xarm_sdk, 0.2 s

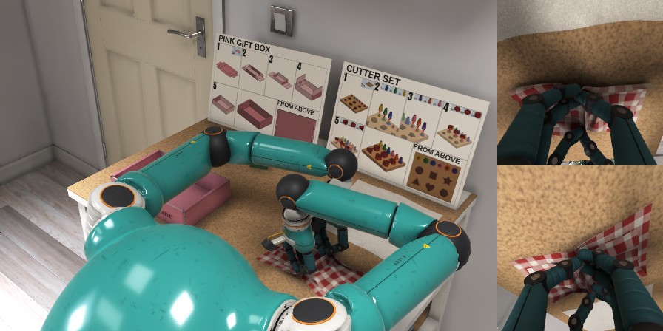R 413 4 27, 19 -2 -98, 40 91 6, 0, tips 0 -5 141, 12 6 144, -12 6 144. L 500 -7 27, -4 1 -100, -19 -98 -1, 0, tips 0 4 143, 12 -8 142, -12 -5 146. Base. Camera -402 -522 897, 65 55 -53, 65 -76 0
right.set_servo_cartesian([412.7, 4.5, 27.0, 176.5, 10.7, 155.8])
right.set_gripper_position(0)
right.move_thumb(0.0, -5.4, 141.3)
right.move_index(11.5, 5.9, 143.7)
right.move_middle(-11.5, 6.0, 144.1)
left.set_servo_cartesian([500.0, -7.5, 26.9, -179.6, 2.5, -11.1])
left.set_gripper_position(0)
left.move_thumb(0.0, 3.6, 142.6)
left.move_index(11.5, -8.0, 142.0)
left.move_middle(-11.5, -4.8, 146.1)
base.move(0.0, 0.0, 0.0)

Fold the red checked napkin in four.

right.set_servo_cartesian([412.7, 4.5, 38.7, 176.5, 10.7, 155.7])
right.move_thumb(0.0, -1.0, 139.9)
right.move_index(11.5, 1.4, 142.3)
right.move_middle(-11.5, 1.0, 142.7)
left.set_servo_cartesian([500.6, -8.4, 39.6, -179.6, 2.4, -11.1])
left.move_thumb(0.0, -14.7, 130.6)
left.move_index(11.5, -2.3, 139.8)
left.move_middle(-11.5, 16.7, 135.1)
base.move(-0.1, 0.1, 0.0)
